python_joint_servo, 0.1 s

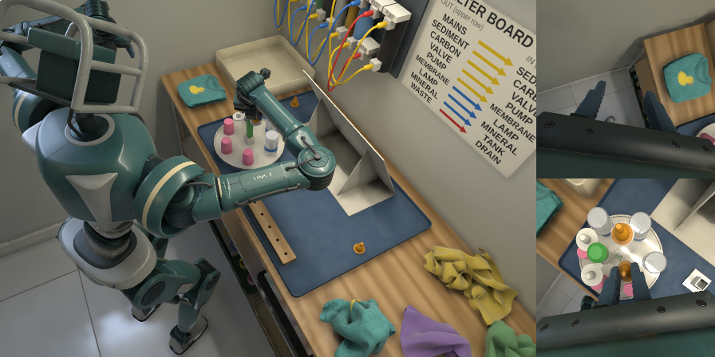R joints 97 42 -89 113 -102 76 49, 489 -109 1039, 39 17 -91, 41 -91 1, 17. L joints 101 82 -81 126 79 -100 -105, 398 391 1091, 35 24 -91, 57 -82 0, 59. Torso joints 404. Base. Camera -227 -614 1877, 51 31 -80, 58 -81 6
right.servo_j([1.696, 0.730, -1.556, 1.966, -1.774, 1.334, 0.847])
right.gripper.move(0.017)
left.servo_j([1.766, 1.429, -1.405, 2.193, 1.371, -1.750, -1.832])
left.gripper.move(0.059)
torso.move(0.404)
base.move(0.000, 0.000, 0.000)

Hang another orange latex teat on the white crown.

right.servo_j([1.686, 0.732, -1.561, 1.969, -1.786, 1.326, 0.851])
right.gripper.move(0.015)
